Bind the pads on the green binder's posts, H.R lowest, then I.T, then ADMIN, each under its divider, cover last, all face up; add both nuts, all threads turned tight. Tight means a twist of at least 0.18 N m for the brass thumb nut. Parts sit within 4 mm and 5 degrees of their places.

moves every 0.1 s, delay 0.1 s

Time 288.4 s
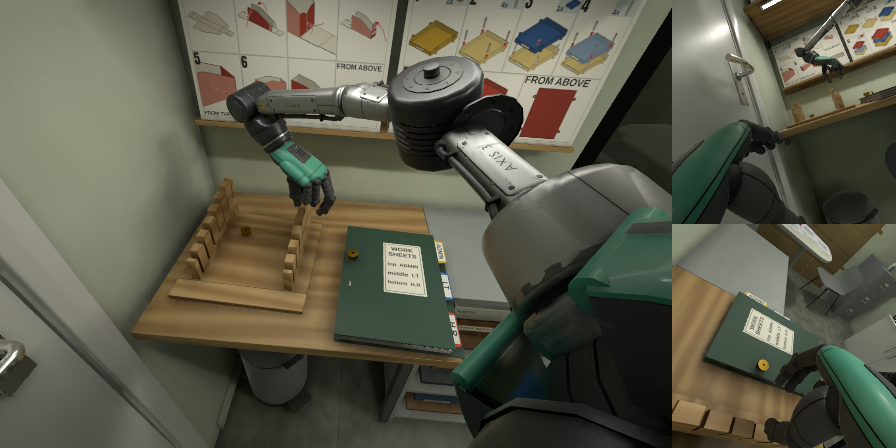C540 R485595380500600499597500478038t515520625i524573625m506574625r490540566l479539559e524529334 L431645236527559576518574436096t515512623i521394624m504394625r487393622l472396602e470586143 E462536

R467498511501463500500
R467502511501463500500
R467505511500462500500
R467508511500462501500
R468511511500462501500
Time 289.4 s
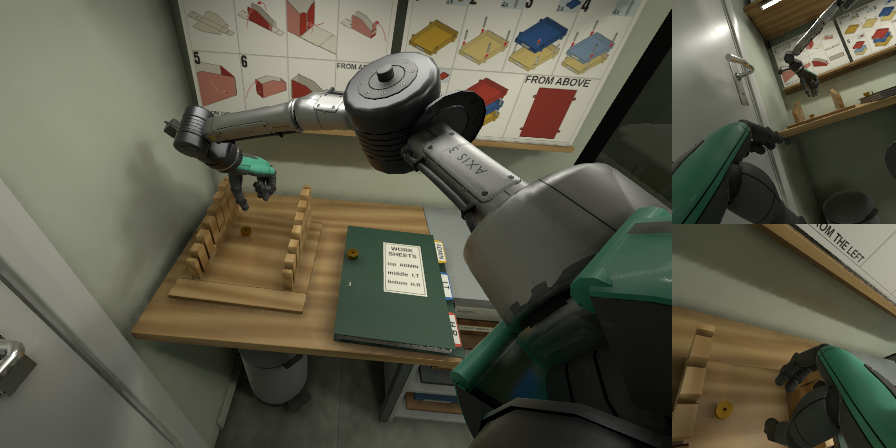C540 R455603390501600500551500586038t515520625i524573625m506574625r490540566l479539559e515530331 L431645236527559576518574436096t515512623i521394624m504394625r487393622l472396602e470585143 E462536

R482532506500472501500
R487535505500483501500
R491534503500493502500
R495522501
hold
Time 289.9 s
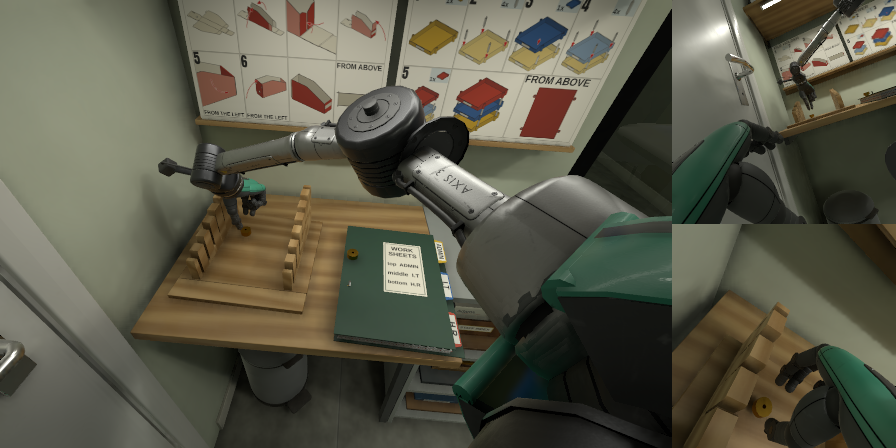C540 R448620392500600500519500598038t515520625i524573625m506574625r490540566l479539559e513539331 L431645235527559576518574436096t515512623i521394624m504394625r487393622l472396602e470585143 E462536

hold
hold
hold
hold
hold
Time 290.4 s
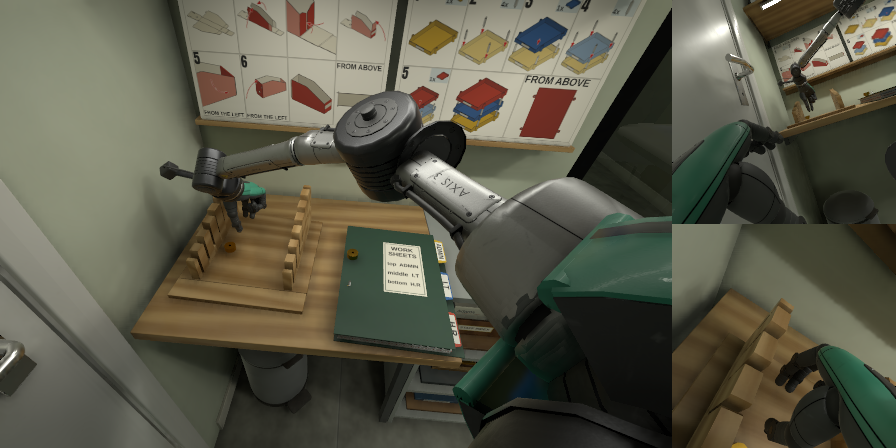C540 R447620393500600500520500598038t515520625i524573625m506574625r490540566l479539559e514539331 L431645236527559576518574436096t515512623i521394624m504394625r487393622l472396602e470585143 E462536

R500500500
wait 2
R497498489502501505500
R495496477503503511500
R493495466503504514500
R491498460503503513500
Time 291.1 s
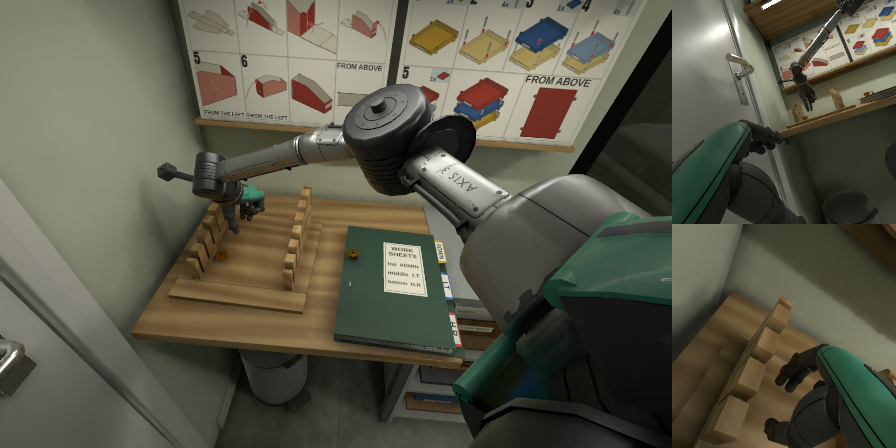C540 R446619387490599503523500597038t515520625i524573625m506574625r490540566l479539559e520535333 L431645235527559576518574436096t515512623i521394624m504394625r487393622l472396602e470585143 E462536

R489503459503503512500
R490506464502503511500
R493505478501502507500
hold
hold
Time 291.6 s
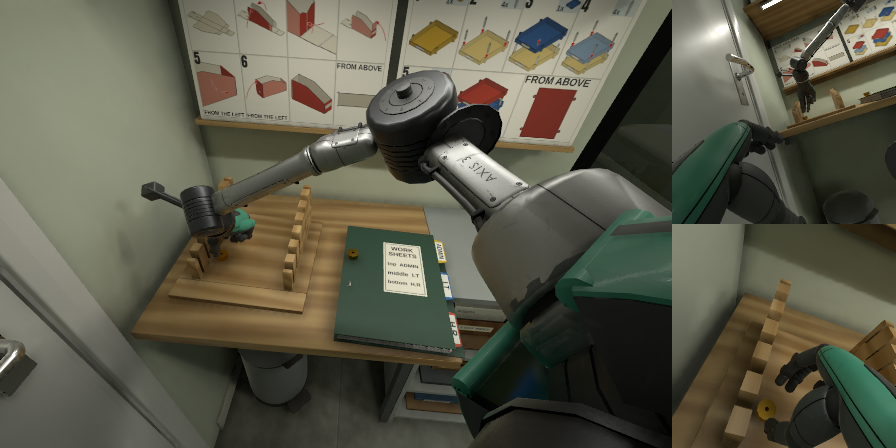C540 R441620371473596508527500596038t515520625i524573625m506574625r490540566l479539559e522534334 L431645236527559576518574436096t515512623i521394624m504394625r487393622l472396602e470585143 E462536

hold
R500506500
R499513500
R498515500
R498513501
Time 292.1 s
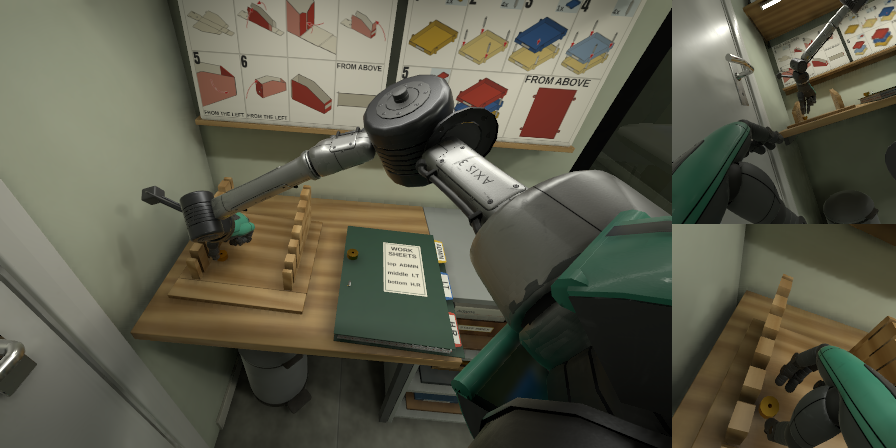C540 R440624371473596507527500596038t515520625i524573625m506574625r490540566l479539559e521537334 L431645236527559576518574436096t515512623i521394624m504394625r487393622l472396602e470585143 E462536

R497510501
R497509501
R498506500
hold
hold
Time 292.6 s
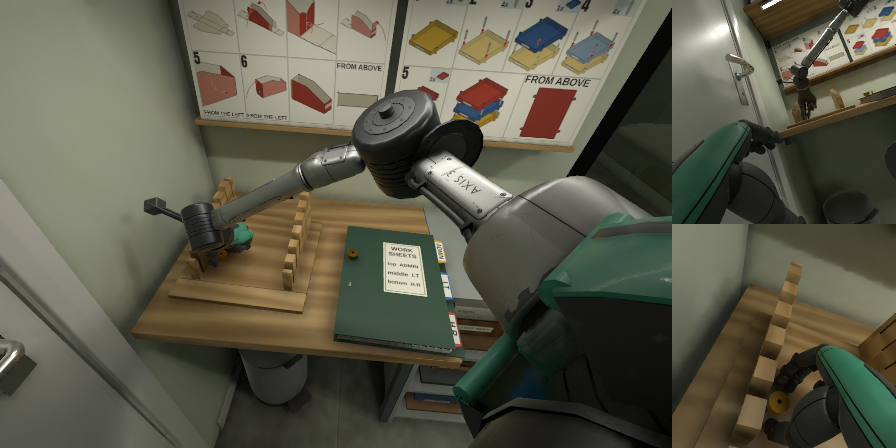C540 R439628371473596507527500596038t515520625i524573625m506573625r490540566l479539559e519539333 L431645236527559576518574436096t515512623i521394624m504394625r487393622l472396602e470585143 E462536

Rt500504500i500497500m500498500
Rt500506500i500495500m500495500
Rt500506500i500495500
Rt500505500i500495500m500495500
Rt500505500i500495500m500496500
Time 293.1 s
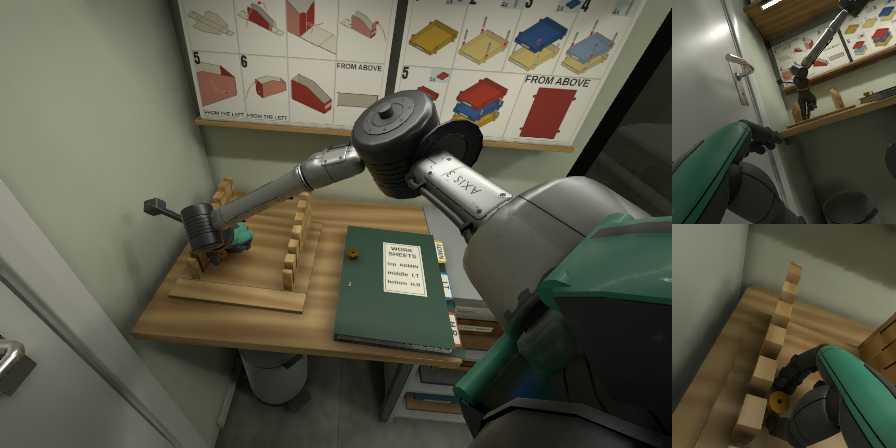C540 R439628371473596507527500596027t515527625i524568625m506569625r490540566l479539559e519539333 L431645236527559576518574436096t515512623i521394624m504394625r487393622l472396602e470586143 E462536

Rt500505500i500495500m500496501
Rt500505500i500495500m500496501
Rt500500499i500499500m500495501
R500501500m500495500
Rm500494499
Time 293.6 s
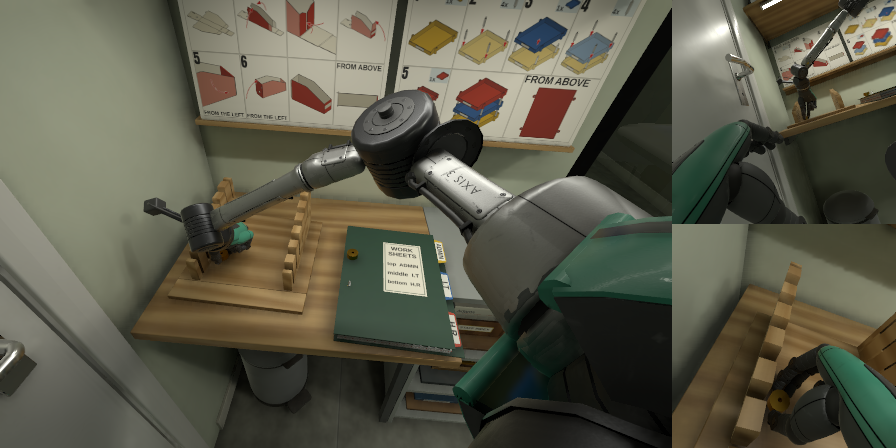C540 R439628371473596507527500596021t515528624i524565626m507564626r490540566l479539559e519539333 L431645236527559576518574436096t515512623i521394624m504394625r487393622l472396602e470585143 E462536

Rt501506499i499496499m499498499
Rt501516496i499492498m499495498r500500497l500500498
Rt502524493i498489497m499492497
Rt502524492i498488496m500491496r500500497l501500497
Ri498487496m500490496r500500497
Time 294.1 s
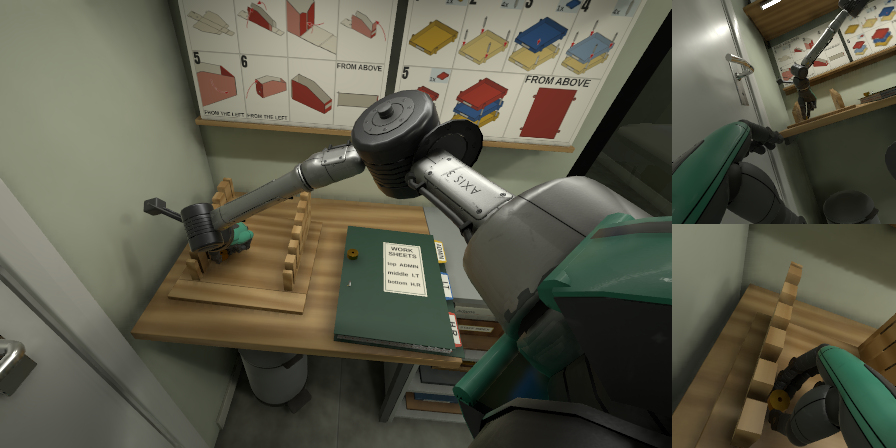C540 R439628371473596507526500596017t514531624i524564626m506562625r490540564l479539557e519539333 L431645236527559576518574436096t515512623i521394624m504394625r487393622l472396602e470585143 E462536

Rr500500497l501501498
R501500500r500500497l500500498
R502495500t503522492r500500497l500500498
R503489500
R503485500t502515495i499490497m499494497r500501497l500501498
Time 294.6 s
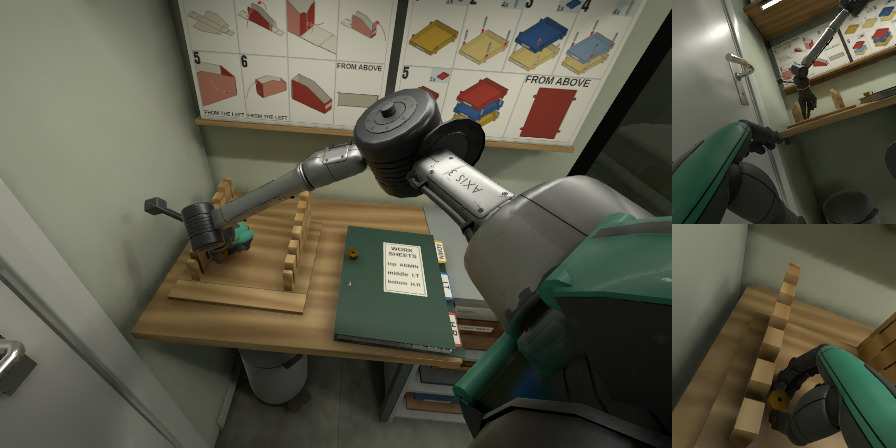C540 R440627371473596507527500596016t514531624i524563626m507562625r490540560l479540554e519539333 L431645235527559576518574436096t515512623i521394624m504394625r487393622l472396602e470585143 E462536

R503486499l500501498
R502491499i498490497
Rm500494498r500501498l500501499
hold
hold
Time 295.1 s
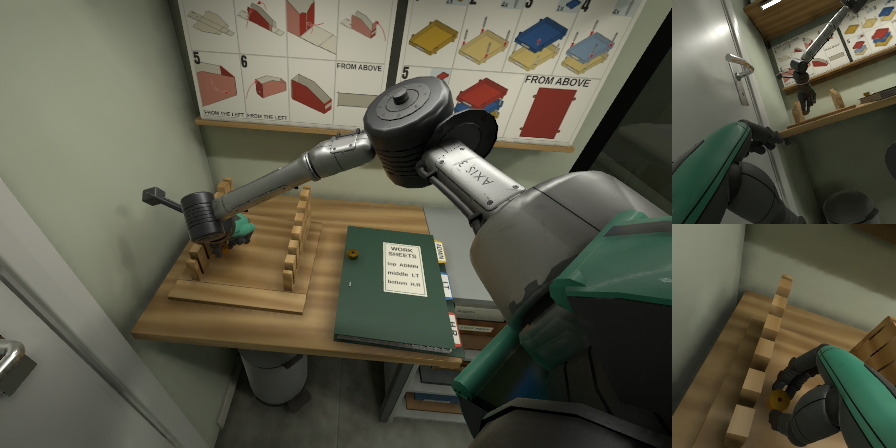C540 R441622371473596507527500596017t514531624i524563626m506562625r490541557l478541552e522535334 L431645236527559576518574436096t515512623i521394624m504394625r487393622l472396602e470585143 E462536

R511482497500494500500r499502499
R523465494501488500500
R535459492501486500500t503517495
R541467489501486500500t503519494i498488496m500493497
R546477488500485500500t503521493i498487496m500491497
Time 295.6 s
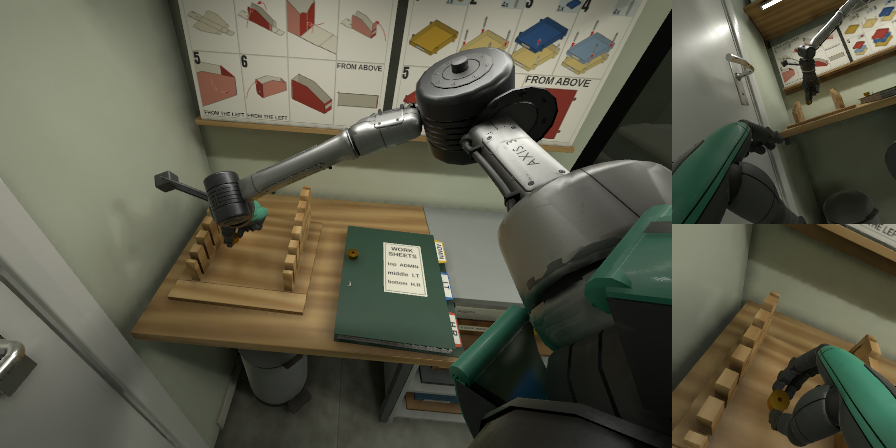C540 R451610368473596504512499599017t514531624i524563626m506562625r490543556l478542551e535528336 L431645236527559576518574436096t515512623i521394624m504394625r487393622l472396602e470585143 E462536

R549484487500485500500t503522492i498486495m500491496e570503492
R551491486500486501500e575515485
R552496486500487501500e573522478
R552500486500487500500e568522471
R552505486501488500500e563523464
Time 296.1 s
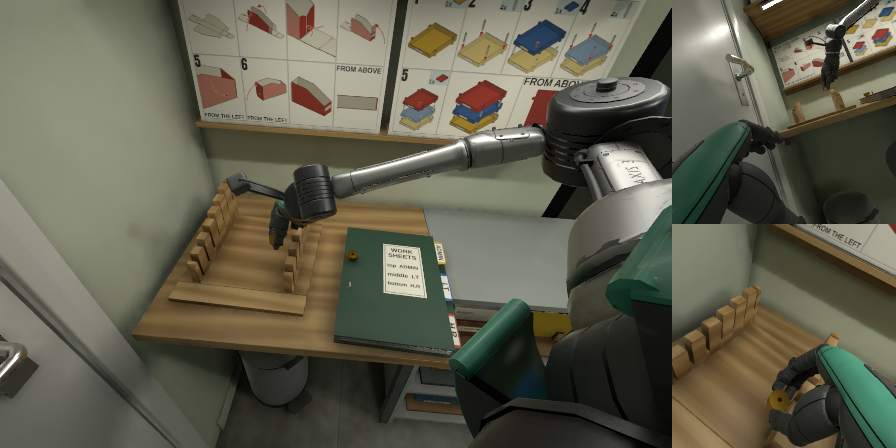C540 R475605361471596498487498599016t514531624i524563625m507562625r490543556l478542551e570531330 L430645236527559576518574436096t515512623i521394624m504394625r487393622l472396602e469586144 E462536

R551508487501488500500e559521458
R550511487500489500500
R549515487500492500500
R547519487
R538523490t503516496i498490497m499495499l500500499
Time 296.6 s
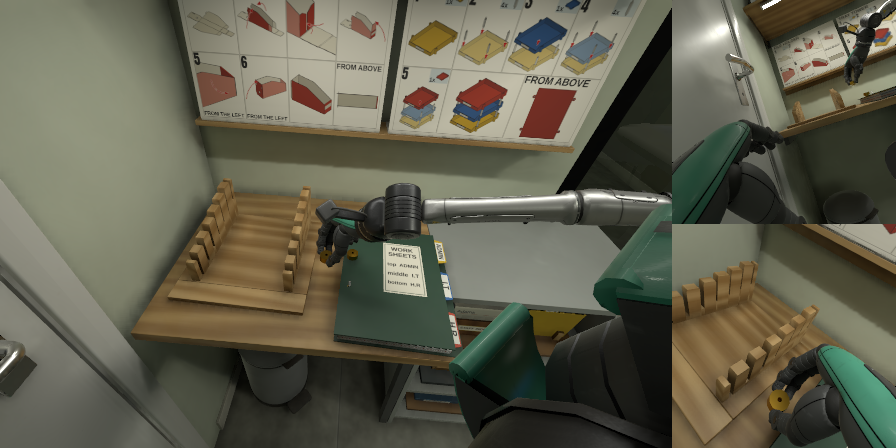C540 R504611353472596494470497595016t514531624i524563625m507562625r490543556l478542551e602542304 L430645236527559576518574436096t515512623i521394624m504394625r487393622l472396602e470586143 E462536

R527523493499500500500
R515515497t503516495m500495498
hold
hold
hold
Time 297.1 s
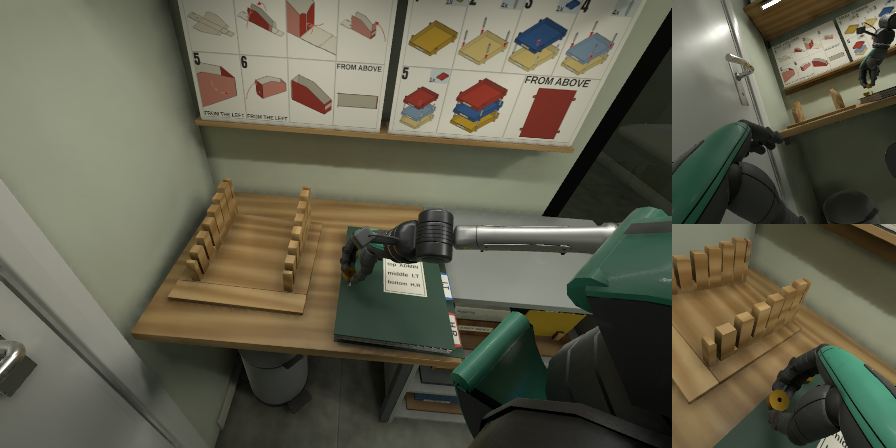C540 R511617351472596494470497595017t515531624i524563626m507562625r490543556l478542550e606543297 L430645236527559576518574436096t515512623i521394624m504394625r487393622l472396602e470586143 E462536

R500503500501500498500
R500507500502500497500
R500509500
R499508501501500499500
R500506501
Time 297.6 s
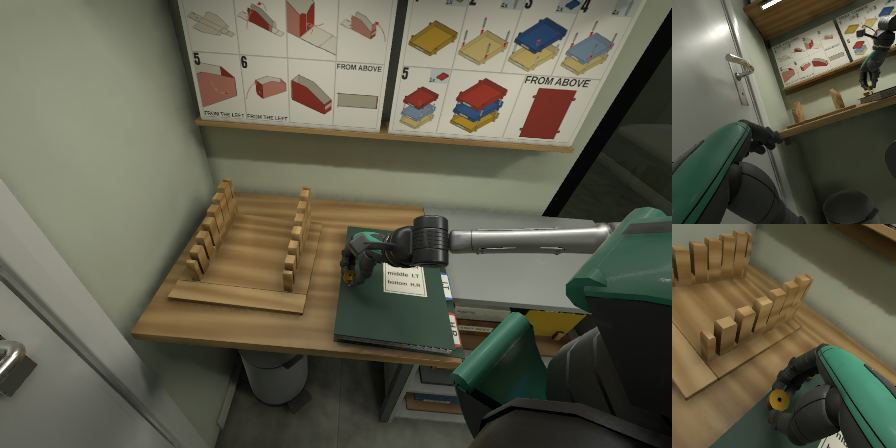C540 R511620352474597495470497595017t515531624i524563626m507562625r490543556l478542550e605543300 L431645236527559576518574436096t515512623i521394624m504394625r487393622l472396602e470586143 E462536

R500505500
Rt503517495i498489496
Rt502519494i498488496m499494498
Rt503521493i497486495m499493497
Rt503522492m500492497
